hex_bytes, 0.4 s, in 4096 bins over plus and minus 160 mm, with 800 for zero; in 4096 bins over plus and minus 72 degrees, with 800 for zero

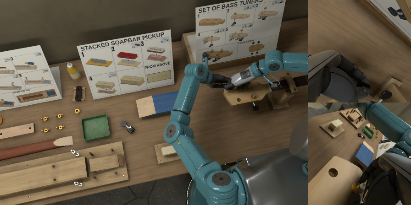R 360 1119 503, -2 100 0, -99 -2 -14, 15, tips 17 26 107, 17 68 108, 6 44 74. L 352 1141 548, 99 11 -1, 11 -99 2, 0, tips 16 -39 124, 24 -54 125, 7 -54 126. Base. Camera 1273, 0 93 36, 100 0 0

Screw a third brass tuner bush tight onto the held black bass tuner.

8118088057FE81B318D7B800800800800800800800800800800800800800800800FFF800800800800800800800800800800800800
